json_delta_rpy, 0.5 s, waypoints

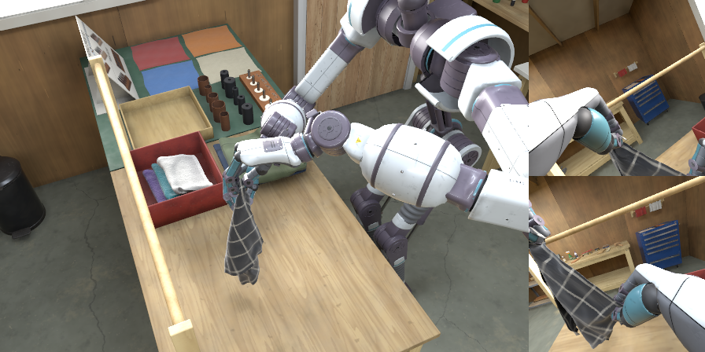R 664 168 248, 25 75 -61, 97 -24 9, 0, tips 19 52 153, 30 64 154, 5 63 155. L 694 265 451, 46 -16 -87, -87 13 -48, 0, tips 18 -48 154, 26 -64 155, 5 -60 154. Base. Camera 868 1005 1221, -22 -67 -71, -94 35 -4

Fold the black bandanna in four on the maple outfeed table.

{"right": {"position": {"x": 20.9, "y": -43.9, "z": 13.2}, "rotation": {"roll": -13.1, "pitch": -0.9, "yaw": 2.5}, "thumb": {"thumb_x": 4.8, "thumb_y": 28.3, "thumb_z": -11.9}, "index": {"index_x": -1.1, "index_y": -15.5, "index_z": -7.2}, "middle": {"middle_x": 1.3, "middle_y": -10.2, "middle_z": -5.3}}, "left": {"position": {"x": 14.0, "y": 9.0, "z": -23.8}, "rotation": {"roll": -3.3, "pitch": 2.7, "yaw": 1.8}, "thumb": {"thumb_x": 5.5, "thumb_y": -28.3, "thumb_z": -11.2}, "index": {"index_x": 3.1, "index_y": 20.4, "index_z": -8.5}, "middle": {"middle_x": 1.4, "middle_y": 7.9, "middle_z": -4.5}}}
